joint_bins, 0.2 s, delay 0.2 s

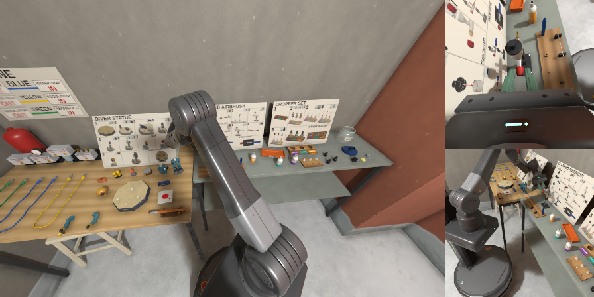R joints -76 58 69 -41 80 -35, 379 494 102, 56 -45 -70, -73 -67 -14, 22. Torso joints 433. Base. Head 36 42. Camera -103 53 681, 60 44 -67, 59 -80 0

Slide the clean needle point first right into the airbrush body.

126 127 125 129 132 126 51 128 128 128 128 128 128
